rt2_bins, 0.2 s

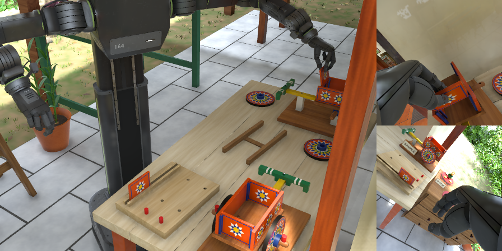R 461 -399 252, 0 0 -100, 91 42 0, 19, tips 13 23 105, 20 55 106, 6 55 106, -8 34 55, -18 33 50. L 455 590 213, 32 -6 -94, -78 -58 -24, 3, tips 12 -29 105, 19 -43 106, 5 -45 105, -8 -34 53, -18 -33 48. Base. Camera 1488 -490 872, -75 38 -54, 46 89 0

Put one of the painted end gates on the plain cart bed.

0 128 128 128 128 128 128 194 128 128 128 128 128 128 128 128 128 128 128 128 128 128 128 134 132 126 114 151 127 254 128 128 128 128 128 128 128 128 128 128 128 128 128 128 128 128 128 128
